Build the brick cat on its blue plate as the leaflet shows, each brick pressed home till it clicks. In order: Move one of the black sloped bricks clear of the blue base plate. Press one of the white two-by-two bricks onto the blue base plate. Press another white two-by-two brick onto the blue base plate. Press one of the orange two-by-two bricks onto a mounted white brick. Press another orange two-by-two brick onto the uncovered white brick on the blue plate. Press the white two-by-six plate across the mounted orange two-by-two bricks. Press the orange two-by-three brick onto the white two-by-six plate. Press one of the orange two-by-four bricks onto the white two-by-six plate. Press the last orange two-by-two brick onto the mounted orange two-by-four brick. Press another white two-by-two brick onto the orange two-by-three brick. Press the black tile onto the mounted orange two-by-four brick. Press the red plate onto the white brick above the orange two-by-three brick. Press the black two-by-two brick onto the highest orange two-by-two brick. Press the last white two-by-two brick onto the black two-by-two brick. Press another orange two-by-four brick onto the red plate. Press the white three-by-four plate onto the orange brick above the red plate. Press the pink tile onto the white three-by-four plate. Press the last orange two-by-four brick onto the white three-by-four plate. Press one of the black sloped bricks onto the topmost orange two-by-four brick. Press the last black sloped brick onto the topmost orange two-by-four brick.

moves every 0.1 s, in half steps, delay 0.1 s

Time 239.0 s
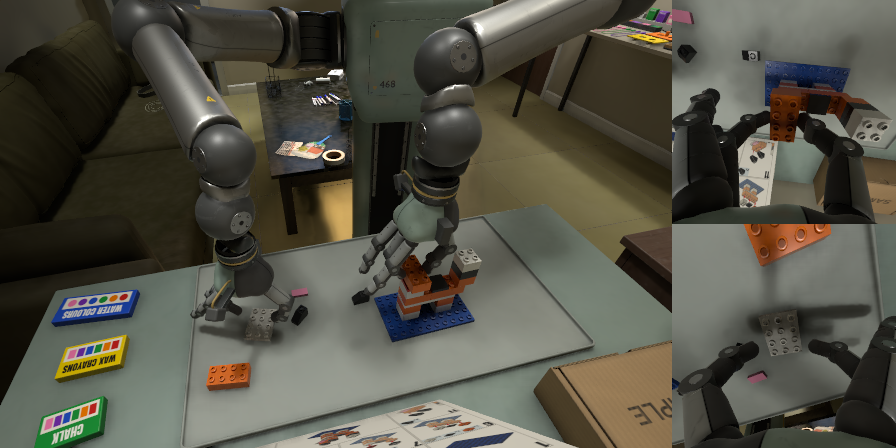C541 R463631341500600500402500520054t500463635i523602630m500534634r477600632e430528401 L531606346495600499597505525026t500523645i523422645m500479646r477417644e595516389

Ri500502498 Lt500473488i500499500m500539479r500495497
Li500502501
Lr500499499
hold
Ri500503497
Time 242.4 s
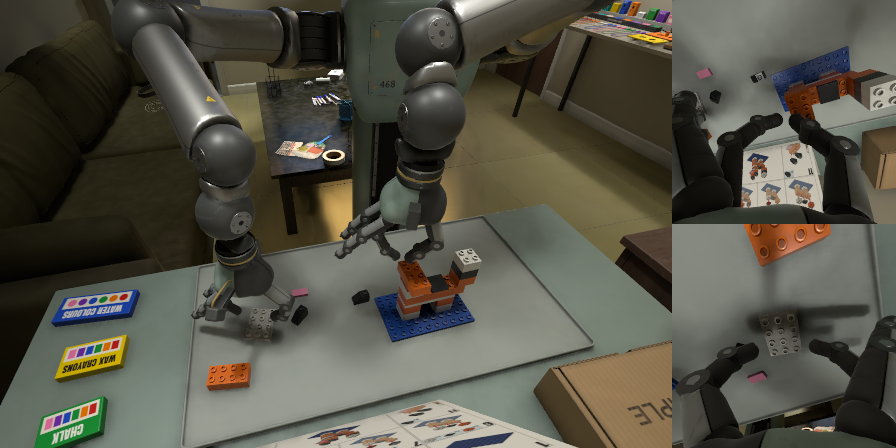C541 R463631341500600500402500520054t500463632i523601631m500535634r477602630e430528401 L525601349495600502597505476013t500517643i523402633m500486644r477401632e588511392

L469518514500568500500i500498499e452496513
L469540514499566498500t500505501m500495500
L469560514499566498500t500508501m500492500
L471578513500564500500t500508500
L474580511499556503500t500499500m500501500e463556489
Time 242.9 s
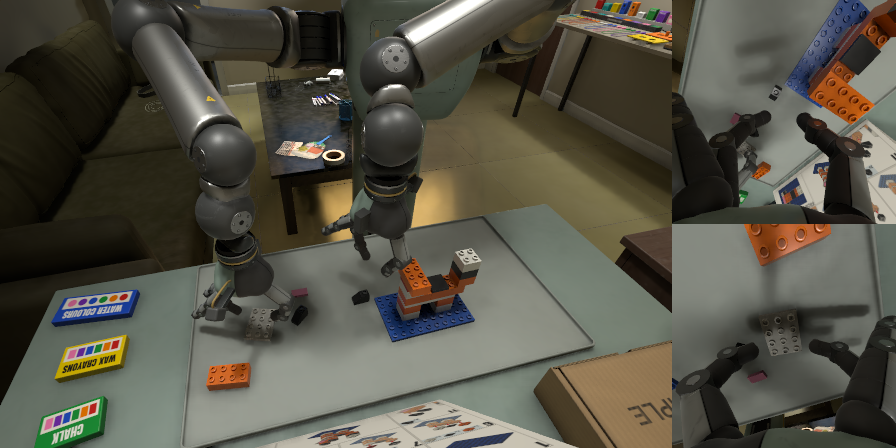C541 R463631341500600500402500520054t500463632i523601631m500535634r477602630e430528401 L516610353498600504563505422032t500525645i523397629m500476647r477397629e576513394

L481562511498542501500t500491498i500501501m500512497r500502501e477556488
L491538508498526501500t500498500i500501500m500501500r500500499e483542491
L496518505500512500500t500497500m500502500r500499499e489524497
Lt500495499m500507499r500499500
Lt500486496i500501501m500521493r500502502
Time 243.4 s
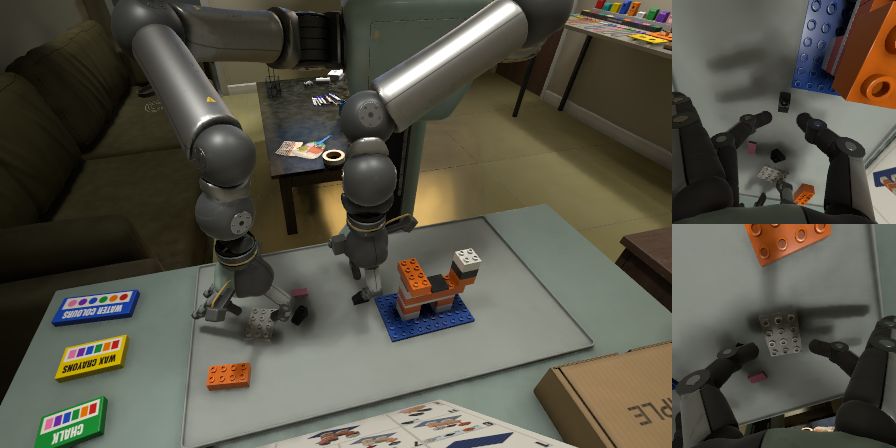C541 R463631341500600500402500519054t500463632i523601631m500535634r477602630e430528401 L511625354499600505533505406029t500524645i523400631m500477646r477398629e571523392

Lt500498500i500496496m500502500r500501501
Lt500503501i500496496m500493502
L502498503t500507502
Li500496496r500499499
Li500496496
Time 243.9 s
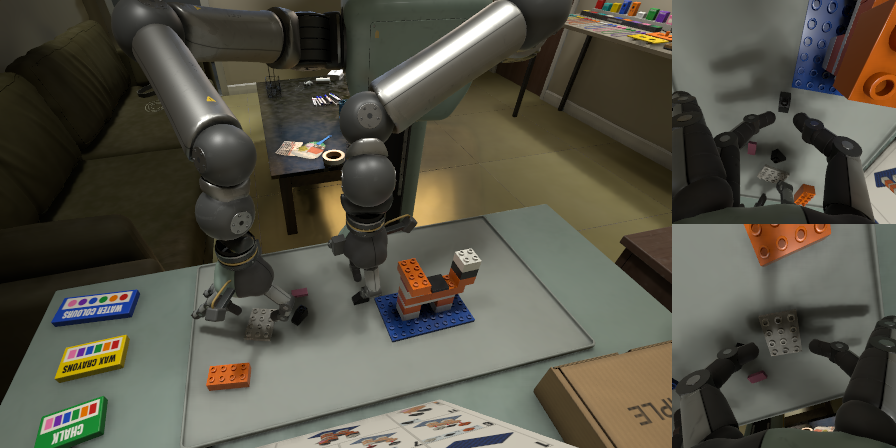C541 R463631341500600500402500520054t500463632i523601631m500535634r477602630e430528401 L511625354499600505533505406020t500520644i523402633m500483646r477398630e570523392

hold
hold
L504506502498502501500
L504514502i500496496e500520493
L503524505500504500500e499532491
L503530505500506500500t500499500i500495496m500501500
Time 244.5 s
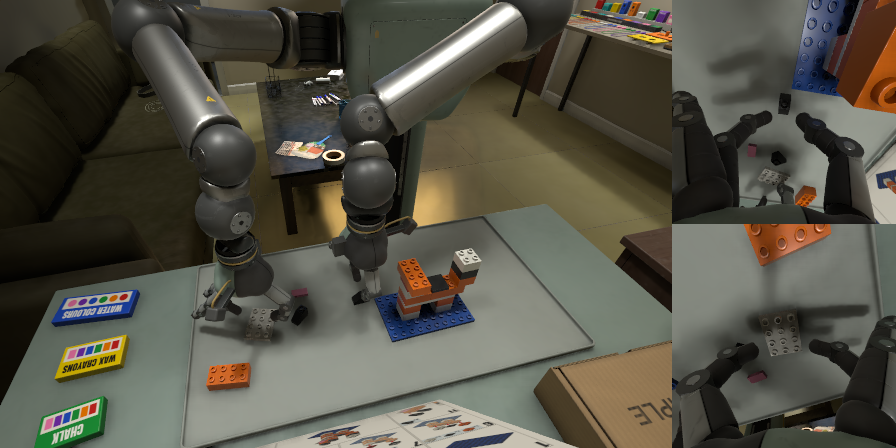C541 R463631341500600500402500519054t500463632i523601631m500535634r477602630e430528401 L511626355499600504532505405027t500523645i523402633m500478646r477398629e571525392

L502526503t500495500m500505500
L502518503500502500500
R502498503
Lt500496500m500505500
Lt500496500
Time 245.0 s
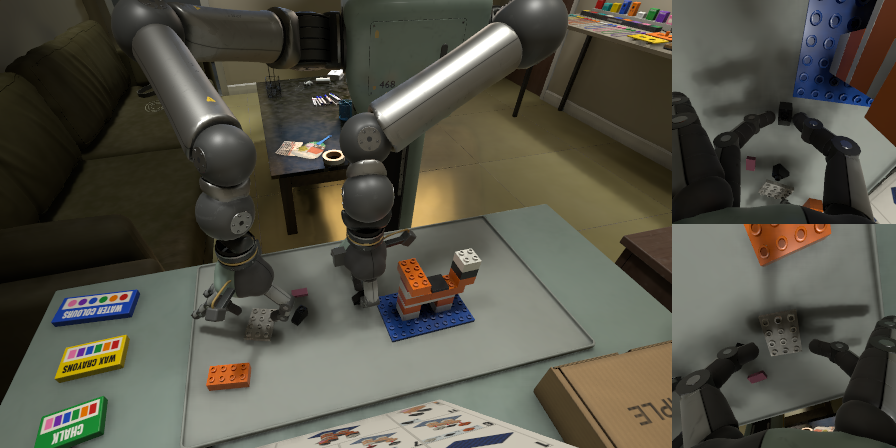C541 R463631341500600500402500520054t500463632i523601631m500535634r477602630e430528401 L511632355499600505529505404019t500519645i523399630m500483646r477398629e571529391

Lt500496500m500505500
Lt500496500m500505500
Lt500495498m500508497r500501501
Lt500486494i500502502m500523489r500504504
Lt500477487i500505504m500535478r500506505
Lt500475486i500508506m500536476r500506505
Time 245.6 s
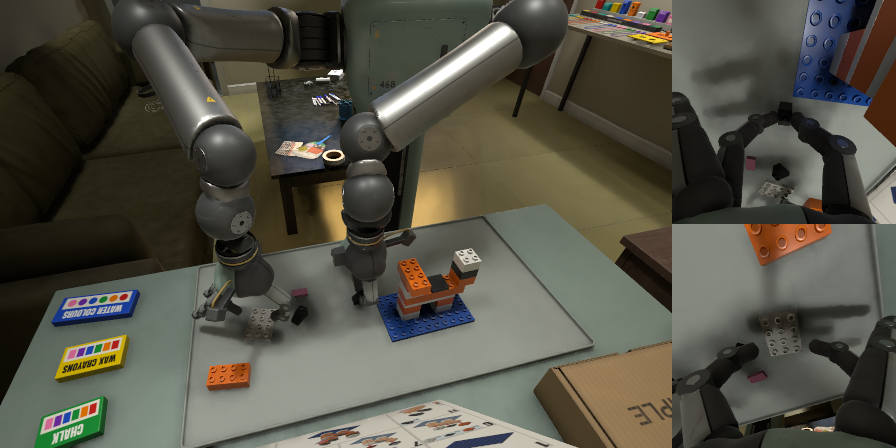C541 R463631341500600500402500520054t500463632i523601631m500535634r477602630e430528401 L511632355499600505529505404011t500516645i523399630m500487646r477398630e571529391

Lt500475486i500507506m500537476r500506505
Lt500476487i500506505r500506505
L504486502i500507504r500507505
L507468503
L513440506499496503500
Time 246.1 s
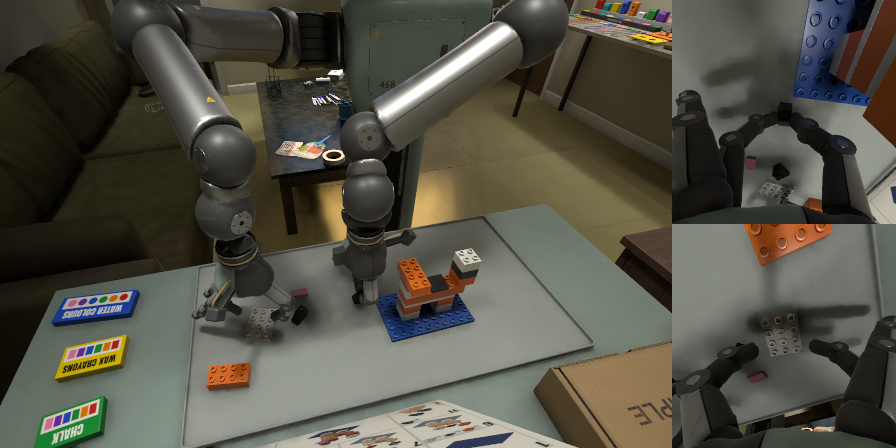C541 R463631341500600500402500520054t500463632i523601631m500535634r477602630e430528401 L511632355499600505529505404009t500514644i523407637m500488646r477406637e571529391

L522418510501490502500i500498499r500504502
L534404514500486500500r500505503
L543400521500482500500
L558410526500476500500r500505503
L574432530502468499500
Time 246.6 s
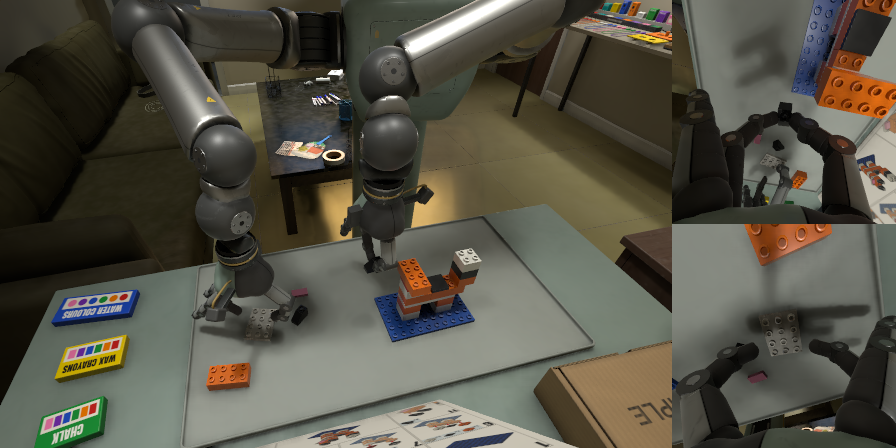C541 R463631341500600500402500519054t500463632i523601631m500535634r477602630e430528401 L518609358497600504538505408009t500514644i523412641m500488646r477415642e583515392

L591458534502460499500e597472502
L604480540503454501500e613486502
L608492544503452501500e616498507
L607496543502452499500e608488521
L599498541502456499500e595486529
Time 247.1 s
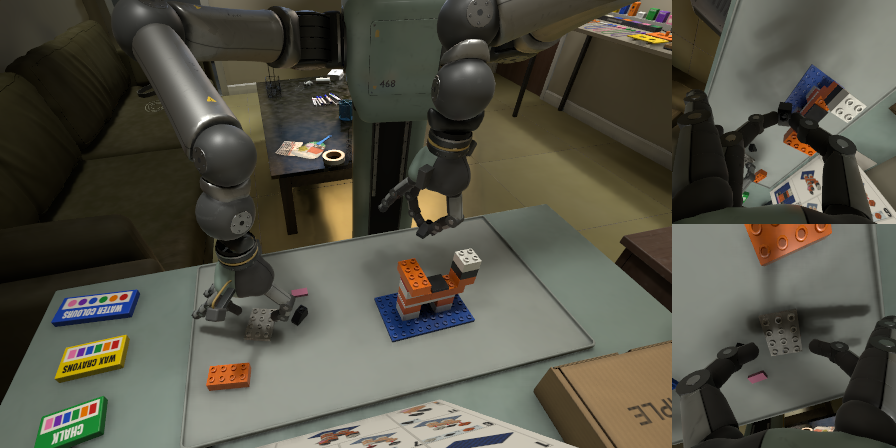C541 R463631341500600500402500519054t500463632i523601631m500535634r477602630e430528401 L540599366496600503567505426009t500514644i523411640m500488646r477418644e613508393

L583502537502464499500e583498525
L557506524500476500500
L531506512500486500500
L510504505
hold
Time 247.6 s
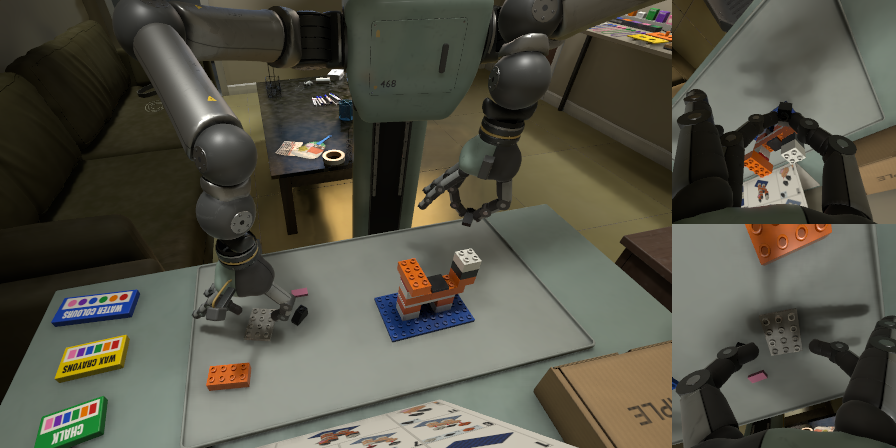C541 R463631341500600500402500520054t500463632i523601631m500535634r477602630e430528401 L561600374495600502587505452009t500514644i523411640m500488646r477418644e632507399

L501500502
hold
hold
R501504502
R502514503
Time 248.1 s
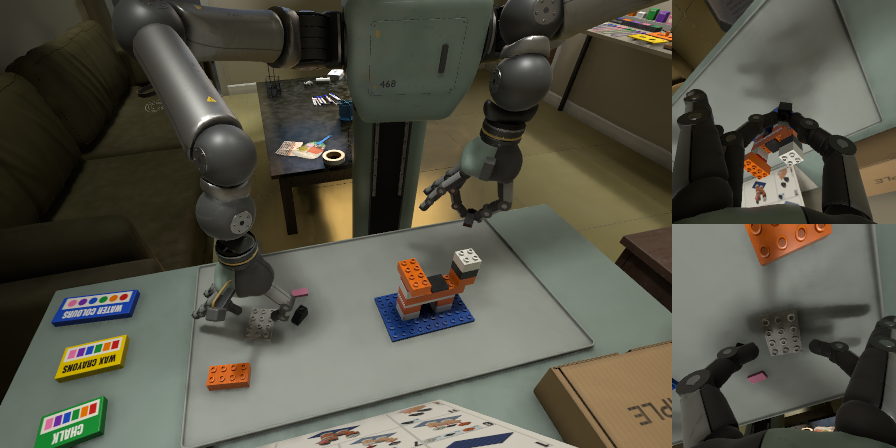C541 R463631341500600500402500520054t500463632i523601631m500535634r477602630e430528401 L562600374495600502588505453009t500514644i523411640m500488646r477418644e632507399

R502526503
R504532502e502524492
R504526502e499528494
R502518503e500528493
hold
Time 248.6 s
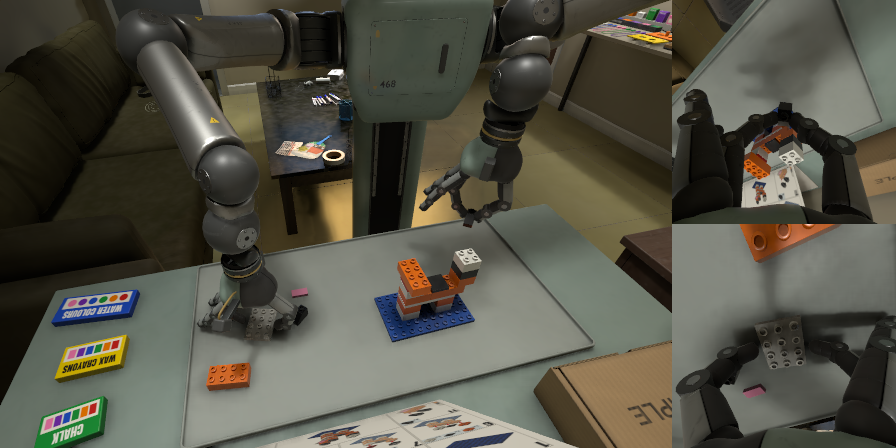C541 R464638341500600500402500519054t500463632i523601631m500535634r477602630e430533400 L562600374495600502588505453009t500514644i523411640m500488646r477418644e632507399

Rt500500501
hold
Rt500504497i500502498m500496497 L501498502
Rt500505497m500494497
R499502503t500505497
Rm500496498
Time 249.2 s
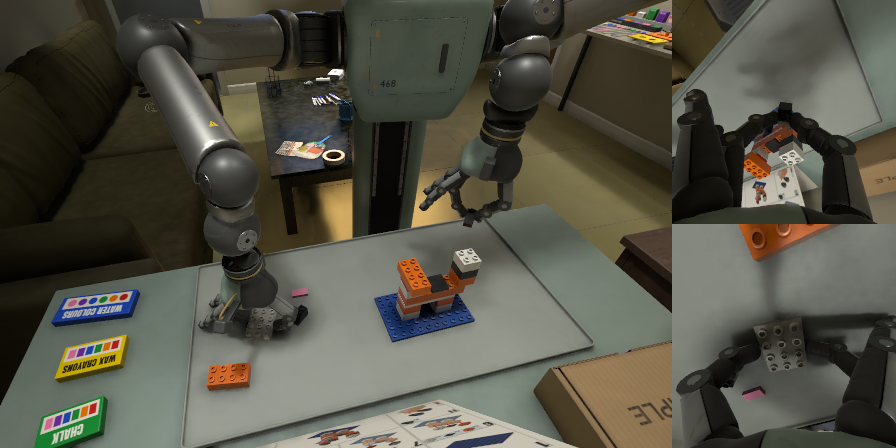C541 R464639341500600500402500519047t500466630i523600631m500531632r477602630e430534400 L562600374495600502588505453009t500514644i523411640m500488646r477418644e632507399

Rt500502499m500496499
Rt500497502m500499499
Rt500500502i500501499m500494498r500499500
Ri500500499r500498501
Rt500503500i500499500m500494499r500498502
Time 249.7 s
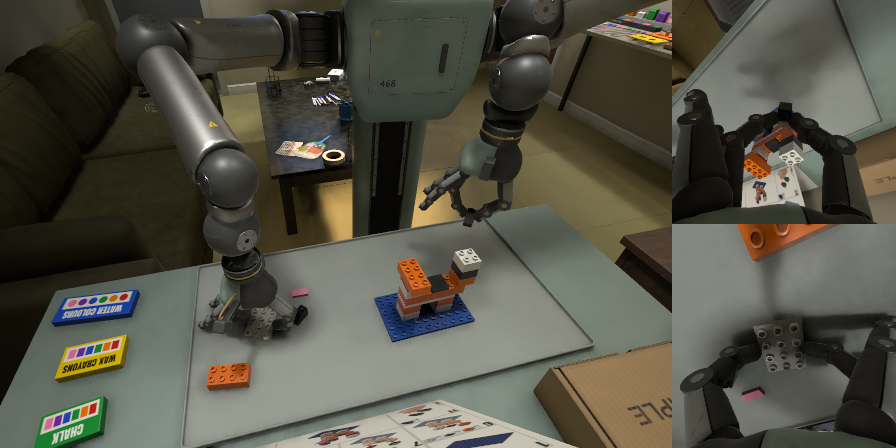C541 R463639341500600500402500520043t500467630i523599632m500527630r477600631e430534400 L562600375495600502588505453009t500514644i523411640m500488646r477418644e632507399

Rt500503498
Ri500501499r500501499
hold
hold
Rr500498501
Rr500497502
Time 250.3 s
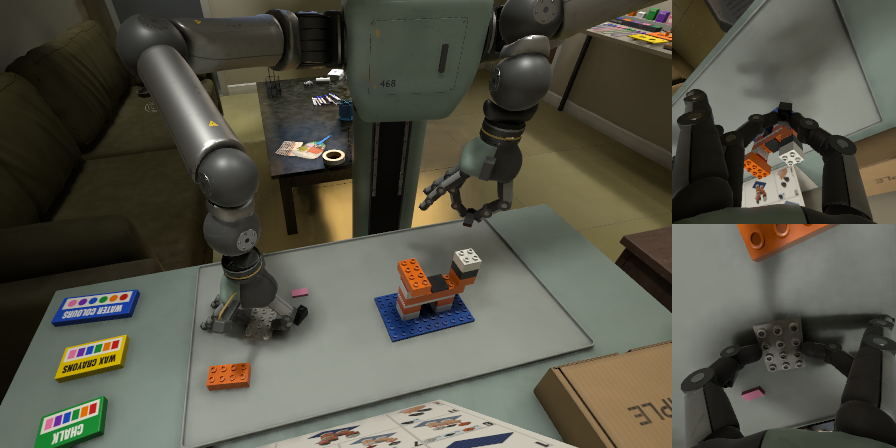C541 R463639341500600500402500520041t500467629i523596635m500527630r477598633e430534400 L562600375495600502588505453009t500514644i523411640m500488646r477418644e632507399

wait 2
R504486502r500498502
R511470503i500501499r500497502
R528452504500496500500t500503499i500501499m500495498r500496503
R552440506500490500500t500504499i500499500m500494498r500495503
R579438506500484500500t500504498i500499501m500493497r500493504
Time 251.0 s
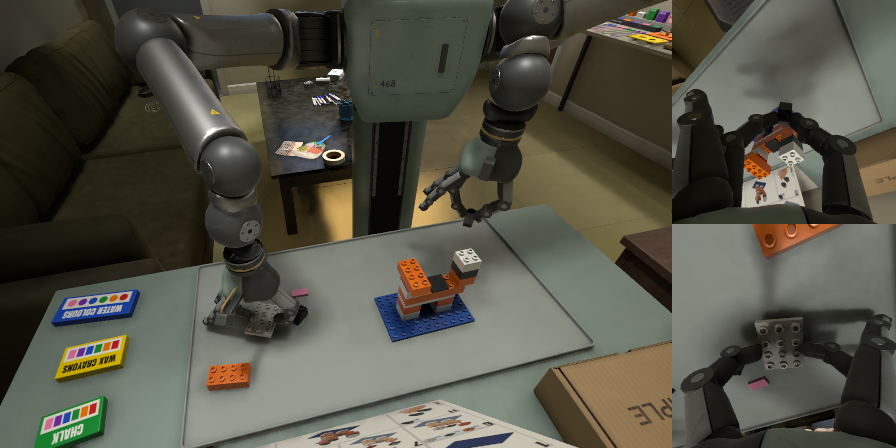C541 R466633342500600500402500518040t500468629i523594636m500526630r477593636e430532400 L562600374495600502588505453009t500514644i523411640m500488646r477418644e632507399

R598442508500482500500i500498501m500494498r500493504
R608446509501480502500i500499501r500493504
R610446508500480500500t500503499i500498501r500494503e574452472
R608446509500480500500i500496502m500495498r500494503e580444478
R607446511500478500500i500497502r500495503e578456479
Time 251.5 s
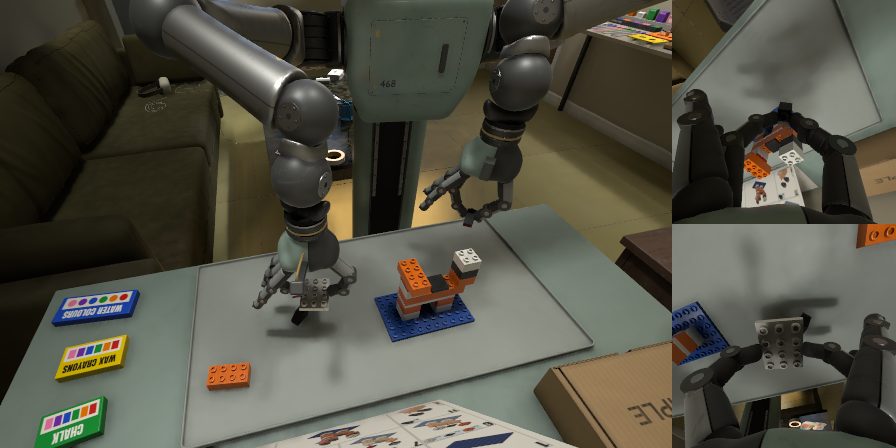C541 R489619343500600500400500503040t500468629i523591639m500526630r477585641e444521394 L562600374495600502588505453009t500514644i523411640m500488646r477418644e632507399

R610448508500478500500i500496502e583468478
R609456507500480500500i500496502r500499501e590460486
R601472509500480500500i500498501e587468490
R586486507500482500500i500498501e573488489
R557502505i500498501r500501499e548504490
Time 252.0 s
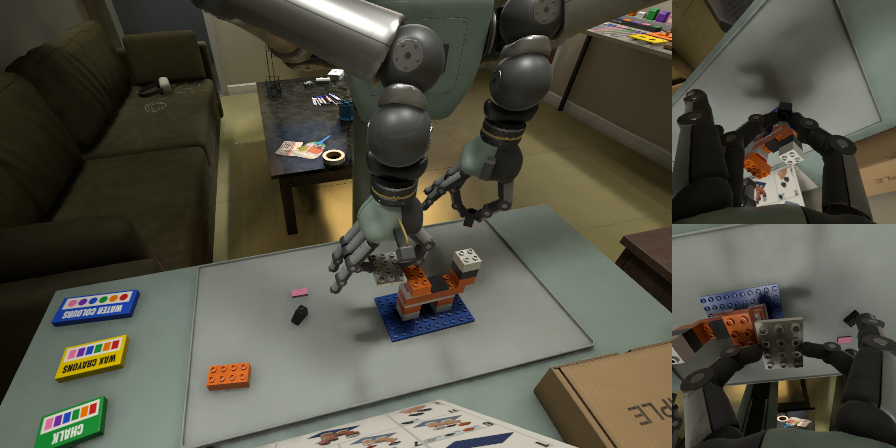C541 R522606345499600500402499481040t500468629i523584642m500526630r477580644e466510390 L562600374495600502588505453009t500514644i523411640m500488646r477418644e632507399

R528508504499496498500
R508506502
hold
R499498503
Lt500477488m500538475
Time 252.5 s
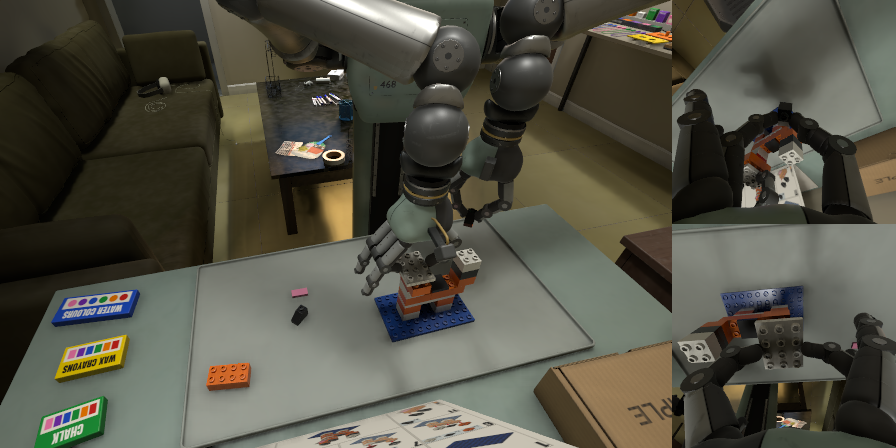C541 R530607345500600500403500476040t500468629i523583643m500526630r477581643e473510388 L562600374495600502588505453009t500514644i523411640m500488646r477418644e632507399

R499498503500498500500
hold
R499498503500500500500
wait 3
R498500501
R497500502
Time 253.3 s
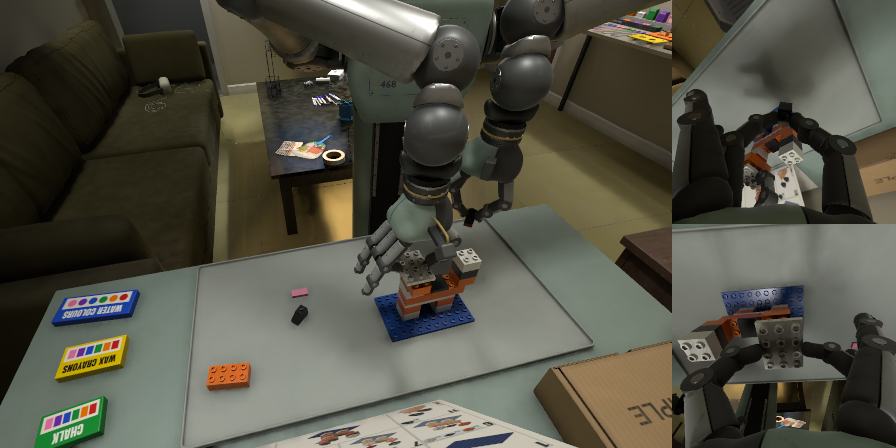C541 R530607345500600500403500476040t500468629i523583643m500526630r477581643e473510388 L562600374495600502588505453009t500514644i523411640m500488646r477418644e632507399

hold
hold
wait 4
R496502500
R495506499502500499500
R496508500
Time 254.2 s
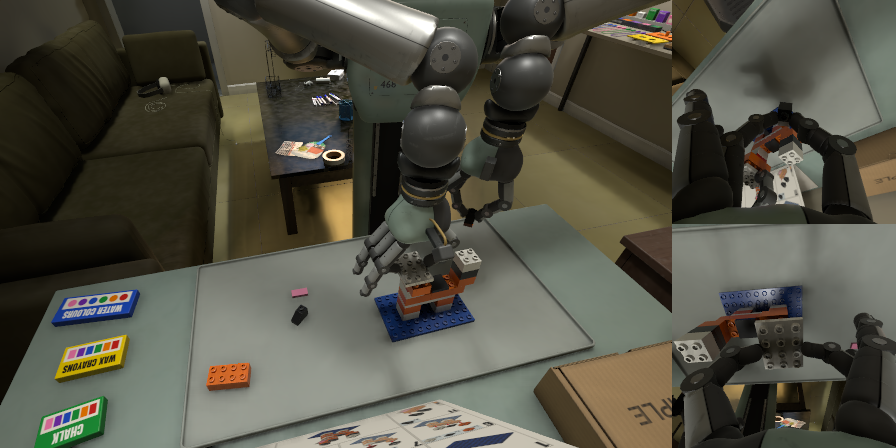C541 R529607345500600500403500476040t500468629i523583643m500526630r477581643e472511388 L562600375495600502588505453009t500514644i523411640m500488646r477418644e632507399

R498506501
R499504503
R499504503
hold
hold
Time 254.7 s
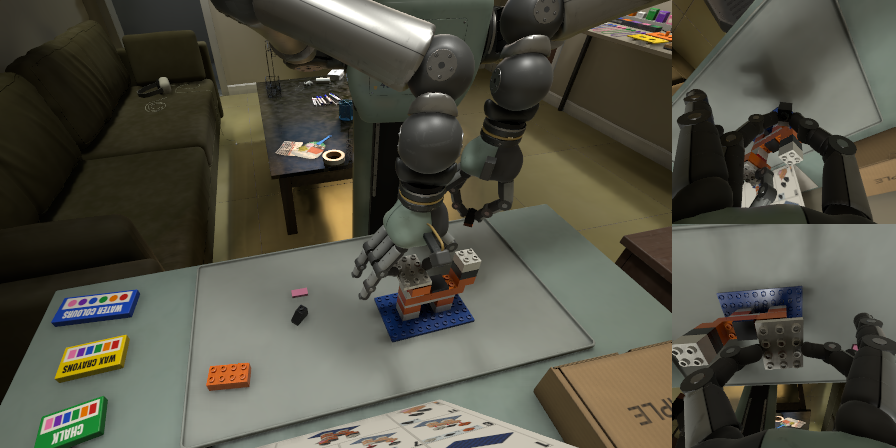C541 R529609345500600501403500476040t500468629i523583643m500526630r477581643e472512388 L562600375495600502588505453009t500514644i523411640m500488646r477418644e632507399

R499506503i500500499m500493497r500502499
R499510503t500507498i500501499m500487494r500503499
R499512503t500511497i500500499m500482491r500501500
R499514503i500498501r500498501
R499516503i500496502r500496502
R499518503m500481492r500496502
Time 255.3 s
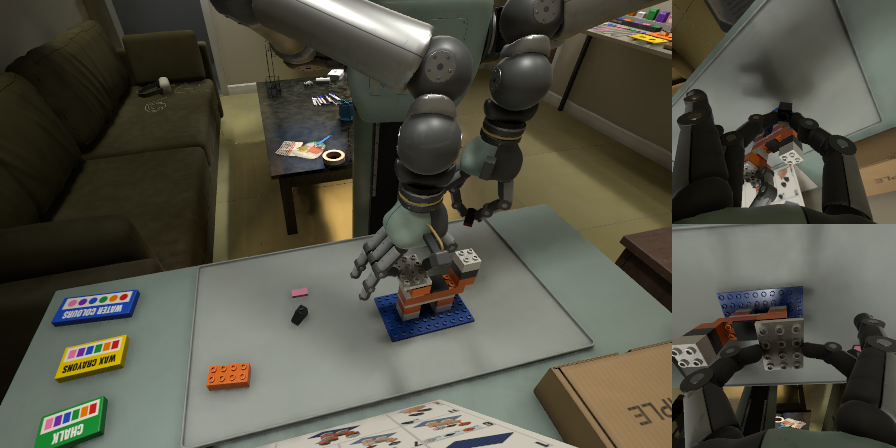C541 R529609345501600500403501476041t500468628i523583642m500526629r477583643e472512388 L562600375495600502588505453009t500514644i523411640m500488646r477418644e632507399

R499518503i500497502
Rt500511497m500482493r500498501
hold
hold
hold
